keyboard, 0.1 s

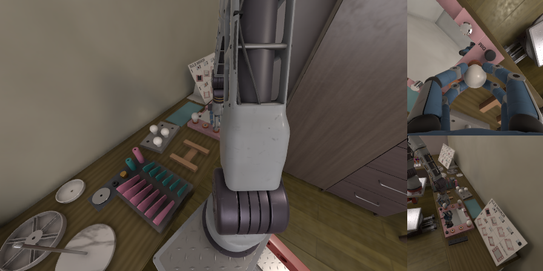R 72 492 563, 0 100 0, 26 0 -97, 24, tips 19 -20 146, 18 20 146, -18 20 146, -18 -20 146. Base. Camera 571, 0 72 70, 100 0 0

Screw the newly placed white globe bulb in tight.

> x15 middle 0 1 0
